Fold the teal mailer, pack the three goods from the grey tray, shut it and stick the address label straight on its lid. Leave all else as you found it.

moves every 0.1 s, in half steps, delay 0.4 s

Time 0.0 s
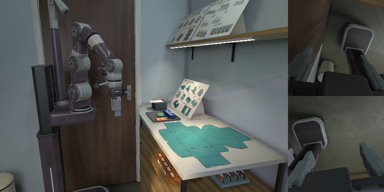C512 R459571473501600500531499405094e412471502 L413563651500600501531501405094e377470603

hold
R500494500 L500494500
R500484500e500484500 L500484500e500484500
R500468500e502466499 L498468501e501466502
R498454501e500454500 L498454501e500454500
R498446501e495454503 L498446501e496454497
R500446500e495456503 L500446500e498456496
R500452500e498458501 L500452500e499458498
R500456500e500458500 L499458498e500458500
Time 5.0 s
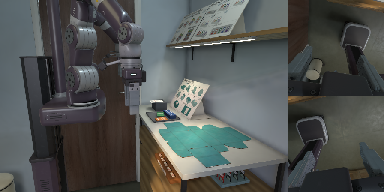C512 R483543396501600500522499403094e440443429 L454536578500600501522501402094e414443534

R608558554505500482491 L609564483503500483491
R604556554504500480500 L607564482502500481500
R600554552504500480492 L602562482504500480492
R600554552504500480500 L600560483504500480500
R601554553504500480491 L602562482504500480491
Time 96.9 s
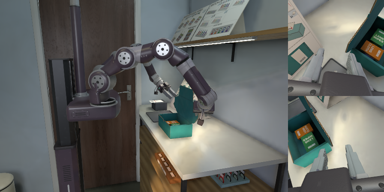C512 R571577487518557580598500478039e513494450 L551577589557557441425506434049e480490597

hold
hold
hold
L499498498
L498498496
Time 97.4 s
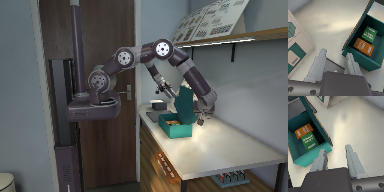C512 R571577487518557580598500478039e513494450 L550577589549558434420500441040e482495599

hold
hold
hold
R490514520500486500496 L499514476500514500496
R482528542500472500500 L500528453500530500500
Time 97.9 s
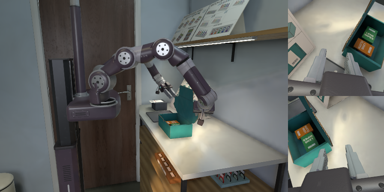C512 R571577487518557580598500478039e513494450 L550577589549558434420500440040e483495599

R480538552500468500496 L502538444500536500496
R480536552500470500500 L503536445500534500500
R482528542500480500500 L501528455500522500500
R485518529500492500496 L500518467500508500496
R489508514 L498508483
R494504505502502499496 L497502495499498498496
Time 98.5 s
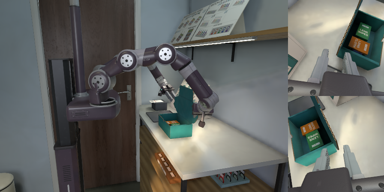C512 R568582494505557582600501494031e517500453 L551582581537558427411500455031e487501597

hold
R500498500500500500496 L498498501500500500496
hold
R498498501499500498496 L497498499500500500496
hold
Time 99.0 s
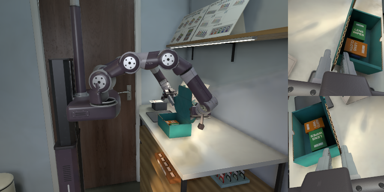C512 R565587501498557582600500502023e519504457 L552587574530557424407500464023e491506595

R497498499500500500496 L497498499500500500496
hold
R497498499500500500497 L497498499500500500497
hold
R497498499500500500497 L497498499500500500497
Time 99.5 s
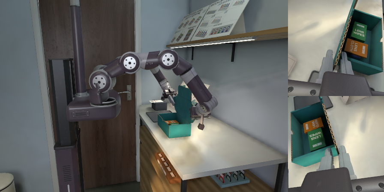C512 R566587501498557582600500502016e519504457 L552587574530557424407500464015e491506595

hold
R497498499500502500500 L498498501500498500500
R494498501500514500500 L495498498500486500500
R487496502500528500500 L488498494500472500500
R481496502500538500500 L483498493500460500500
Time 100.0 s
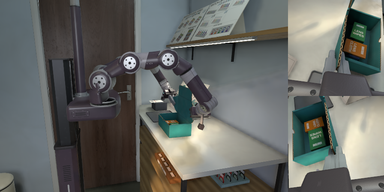C512 R566587501498557582600500502003e519504457 L552587574529557424407499464007e491506595

R478496504500546500500 L481498489500454500500
R475498508501552497500 L480498485501448497500
R474500510501558497500 L477500480500442496500
R472500516503564496500 L477502476499436494500
R471502518504568494500 L478502473498432492500
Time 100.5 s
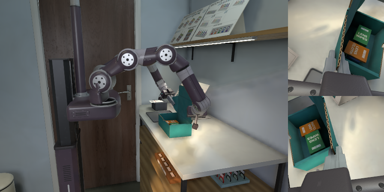C512 R564587501512557581599500485003e516498457 L550587573543557430415500448006e488499594

R471504523505568493500 L482504471498430492500
R476506523507568492500 L485506469498432492500
R480504523506566490500 L491506471497434490500
R484504523508566489500 L493506472497434488500
R486502522510560489500 L496508473496440487500
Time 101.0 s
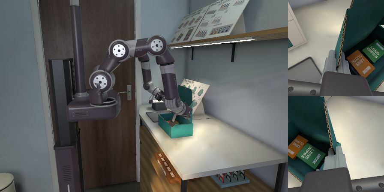C512 R558587504556554562575497434003e506489466 L545587568576554463455502411007e485489583

R487504519510552484500e478516560 L495510476496448482500e522540385
R487512511512532470500e488572581 L491518482499468470500e527580414
R484522503511514453500 L486526489505488455500
R485526496504492449500 L485530501512508452500
R489522490498480454500 L486528507516522459500
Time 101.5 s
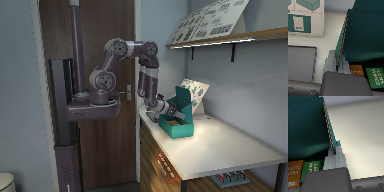C512 R553589509586546522525500403003e496494493 L543589562588545513515500401007e490494554

R489514492498484472500 L489518505511518477500
L492510502505506491500
hold
L494504501
R500496500500502500519
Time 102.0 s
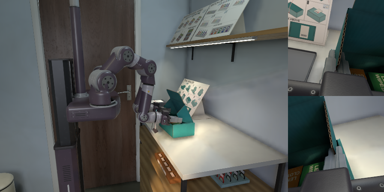C512 R550594510598512518518501402003e497519503 L540594560597511521521499402007e497521546

hold
hold
hold
R494498487
R450496480
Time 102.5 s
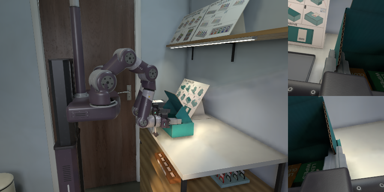C512 R548595510597507522522499403014e498523502 L540595560598506518518500402007e497524548

R411488467494504501510
R429468441473508509500
R473444422455512517515
R511420421456512519500
R533400435471504514523
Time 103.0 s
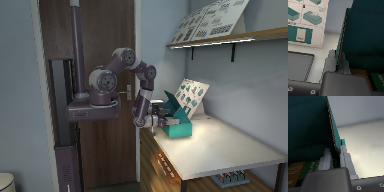C512 R542594508597507522522500402020e496523503 L540595559598507517517500402008e497524547

R548388461493492508500
R556382487508480503508
R556384520519464498500
R550394549523450498505
R535420572519438502500
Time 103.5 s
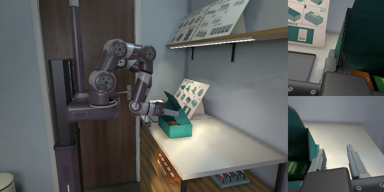C512 R540576490596524512518473405045e495498493 L539595560598507518518501402006e497525548

R515448586511430508504
R500474587502430513500
R491490582492430515504
R485502574483430515500
R482508564473434513503
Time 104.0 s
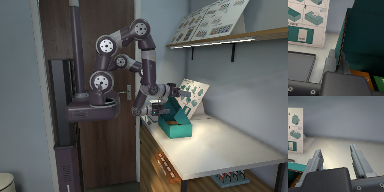C512 R552551501583522552555488417062e488472470 L539595560598506518518501402006e497525548

R481510558463440511500
R482512551456444506503
R484514545450448502500
R489514541445454497500
R491512537442462490500
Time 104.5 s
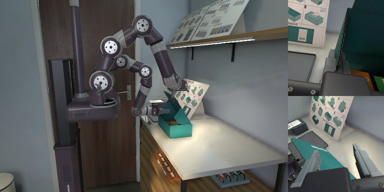C512 R550550520537540584593489464069e491469467 L539595560598507518518501402006e497525548

R491514531445468487500
R474534515465480492500
R457556498486492502503
R459572493
R477576493
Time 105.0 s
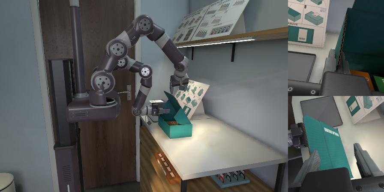C512 R546554531507577564598481512072e491467477 L539595560598507518518501402006e497525548

R496566497
R512554501499500498496
R520542504500500491500
R523534502501500484496
R519526502503502488500
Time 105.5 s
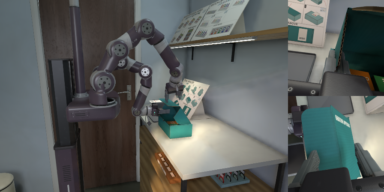C512 R540569532503583555597483520075e493470482 L539595560598506518518501402006e497525548

R512518501501502493496
R507510501
R504508500499500498496
R502506499
R502504499502500499496
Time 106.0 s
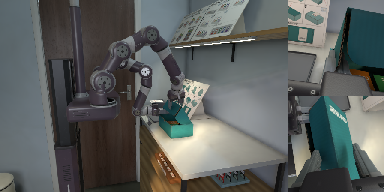C512 R545579533509582556595476519063e499478484 L539595560598507519519501402007e497525548

hold
R500500500499500498496
R500500500499500498500
R500498500502500499496
hold
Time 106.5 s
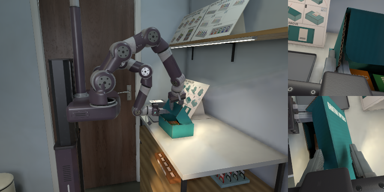C512 R546580533509582556595476519056e500479485 L540595560598507519519501402007e497525548

R500498500501500497496
hold
R500498500500502500496
hold
R500498500500500500496
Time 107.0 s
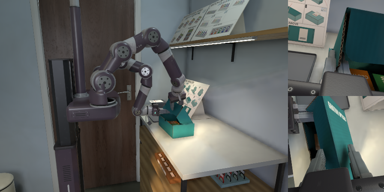C512 R546581533509582556595476519045e500479485 L540595560598507519519502402007e497524547

hold
R498498501502500499496
hold
R498498501500500500496
hold
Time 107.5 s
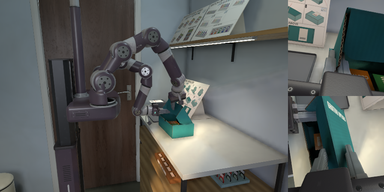C512 R546581533509582556595476519038e500479485 L540595560598507519519501402007e497524547

hold
hold
L497498499499502498513
hold
hold
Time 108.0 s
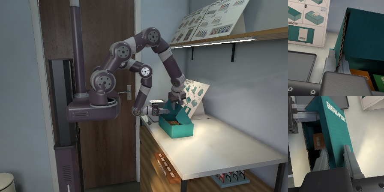C512 R546580533510582556595476519032e500479485 L539595560598507519519501402007e497524548

hold
L469496495
L415492485
R496502502502496495500e503504501 L397482507486498498500e465504488
R495508503504492485500e503506501 L419470557462490496500e460480559
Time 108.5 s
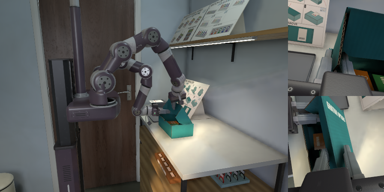C512 R546580533510582556595476519032e500479485 L539595560598507518518501402020e497525548

R489516505505492478500e494510501 L448466599445484491503
R480526505505496473500e495508503 L460474615439484489500e444460651
R474534501506498471500e498504505 L465484621438484490500e415456656
R473536495506500471500e505506506 L470490621439484489500e403460644
R476538492505500473500e508512507 L472498618440484491500e413470628
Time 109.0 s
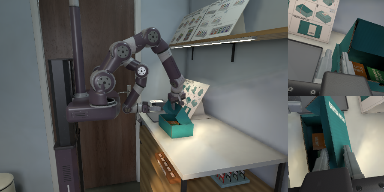C512 R545581533513580558593469522032e500479485 L521591566597509521522483404020e491524550

R480538492504500476500 L472500618440484491500
R484534494504500480500 L474500617439484494500
R488528494502500486500 L475502619439484494500
R491518495499500503500 L474502617440484491503
R489506496494500525500 L474500617440484491500
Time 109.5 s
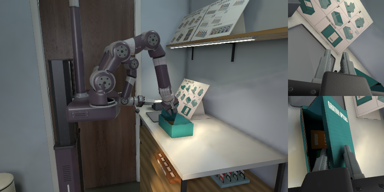C512 R540589533532571563581445520032e500482486 L513588597595513529530433432023e471515587

R487500495490502543512 L474500617441484493500
R486498494489502550500 L473500615439484494500
R483500493488500548517 L479500590453486494500
R483502493489500541500 L488498544477492498500
R480504490492500530516
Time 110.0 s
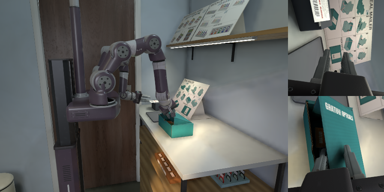C512 R538593532530572563582447521034e502486487 L506589629592522532529406482026e453508609

R475506490495500518500
R478510491497500508512
R482518495
R488524497
R492528497
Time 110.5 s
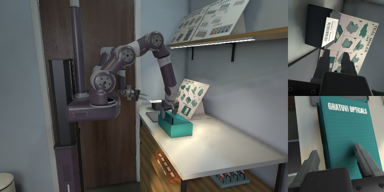C512 R533593531502583555595481524074e504483487 L502590644591528531526404510026e445505616

R494528496
R495522498
R496514497
R496508497
R497500499
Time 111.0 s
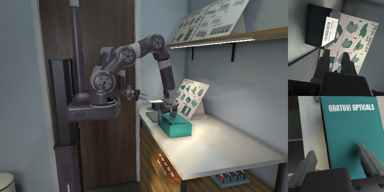C512 R531598530502584555595482524086e506486488 L502590644591528531526404510026e445505616

R497490499
R497480499
R498474496
R504456489502500499500
R516430477501500497500
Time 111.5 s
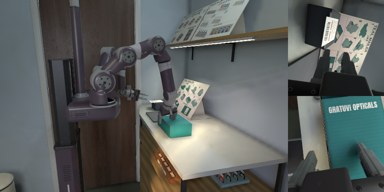C512 R531601530501584555596483524086e507488488 L502590644591528531526404510026e445505616

R535426461503500496496
R555446444503500496500
R573468436502500495496
R581486432500500496496
R583494433500500496496
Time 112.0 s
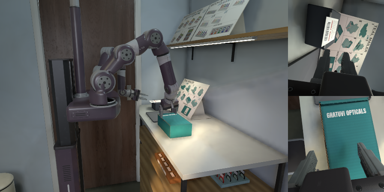C512 R533589527503583555595481524086e503480485 L502590644591528531526404510026e445505616

R583496433500500496496
R563496447500500496496
R531498472501500497496
R505498493501502497496
R497498499499502498496
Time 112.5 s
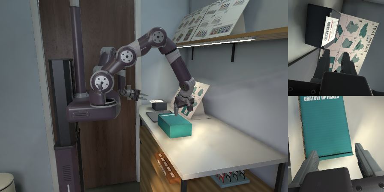C512 R553583511505583556595478524074e507480473 L502590644591528531526404510026e445506616

R497498499499500498496
R499498498500500500496
R499498498500500500496
R499498498500500500496
R497498499500500500496
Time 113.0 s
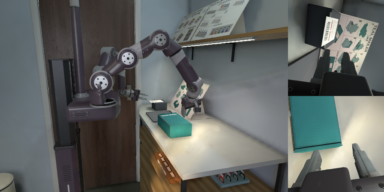C512 R560583506507582556594476524064e510484469 L502589644591528531526404510026e445505616

R497500499502500499496
R497500499502500499496
R498498496500500500496
R498498496500500500496
R499498498500500500496
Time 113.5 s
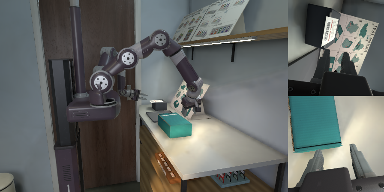C512 R560583506507582556594476524054e510483469 L502589644591528531526404510026e445505616

R497498499500500500496
R497498499500500500496
R496498497500500500496
R498498496500500500496
R499498498500500500496
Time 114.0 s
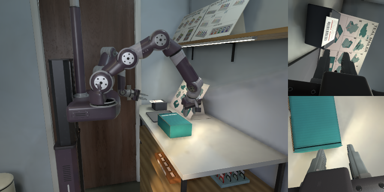C512 R560583506507582556594476524044e510484469 L502589644591528531526404510026e445505616

R499500498500500500496
R499500498500500500496
R499498498500500500496
R497498499500500500496
R497498499502500499496
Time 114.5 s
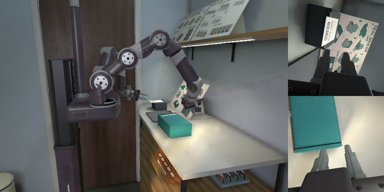C512 R560583506507582556594476524034e510484469 L502589644591528531526404510026e445505616

R496498497502500499496
R498498496500500500496
R498498496500500500496
R499498498500500500496
R497498499500500500496
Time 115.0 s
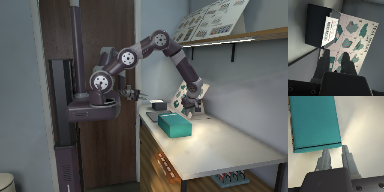C512 R560583506507582557594476524024e510484469 L502590644591528531526404510026e445505616

R497498499500500500496
R499498498500500500496
R499498498500500500496
hold
R496500497500500500497
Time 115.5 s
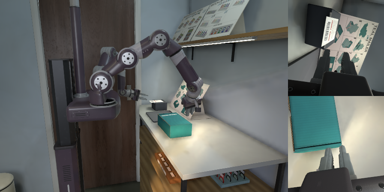C512 R560583506507582556594476524014e510484469 L502590644591528531526404510026e445505616

hold
R499498498500500500497 L500500500501500497500
L503512507504502489500
L507526514507504481500
L510532520507506477500
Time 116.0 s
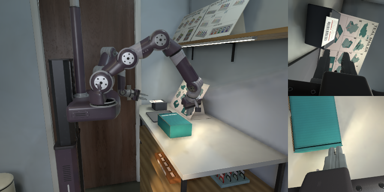C512 R560583506506582556594477524003e510484469 L502590644591528531526404510026e445505616

L510534520507506477500
L509534518508506476500
L510534515508506476500
L524522513505504482500
L538508510501500493500
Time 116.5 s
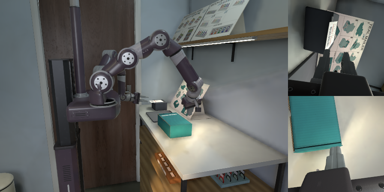C512 R560583506506582556594477524000e510484469 L504595648595514529513401505026e445517620

L537498507
L523496502501498502495
hold
L500496500500500500495
hold
